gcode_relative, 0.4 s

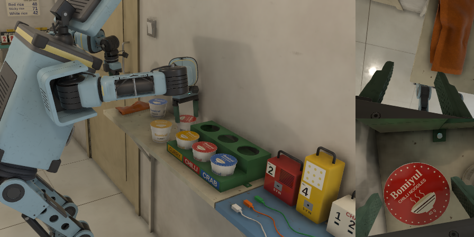R 566 -182 82, 2 -17 -99, -98 -19 1, 100. L 426 269 123, 11 1 -99, 1 -100 0, 60. Base. Camera -281 -1426 692, 50 78 -38, 85 -53 3

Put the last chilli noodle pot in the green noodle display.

T1 G91 G1 X0.1 Y0.2 Z-9.1 A0.0 B0.0 C0.0 S94.4
